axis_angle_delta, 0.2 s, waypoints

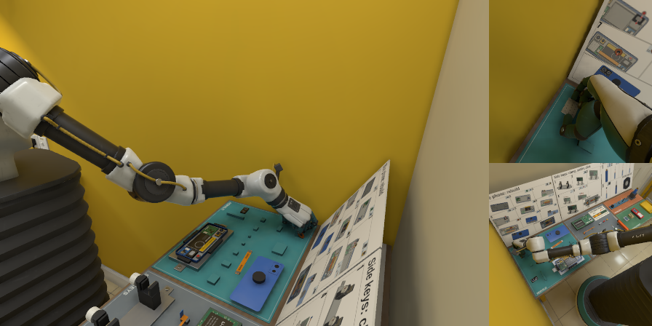R 561 -576 -2, 35 8 -94, 22 -98 0, 19, tips 17 23 106, 17 70 108, 6 44 70, -10 40 62, -21 39 56. Base. Camera -161 -843 521, 77 52 -37, 56 -83 1

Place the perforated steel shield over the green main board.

position: 0.0 0.0 1.1; gripper: 0.4; thumb: 0.0 0.2 -0.1; index: 0.0 -0.5 -0.2; middle: 0.0 0.0 -0.3; ring: 0.0 0.0 -0.3; little: 0.0 0.1 -0.2
base: 0.0 0.0 0.0
